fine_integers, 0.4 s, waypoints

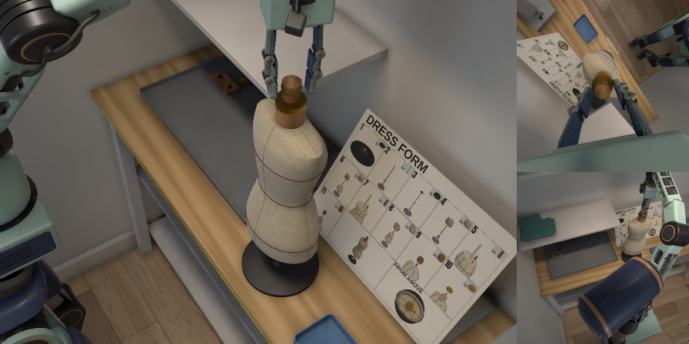R 496 -241 521, 0 0 -100, -92 39 0, 48. Base. Camera 22 -837 1168, 38 54 -75, 83 -56 1
49556,-24137,52078,-17392,26148,-21,4828,0,0,0

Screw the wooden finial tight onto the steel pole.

49556,-24137,52079,-26913,16183,-11,4832,3,-14,0
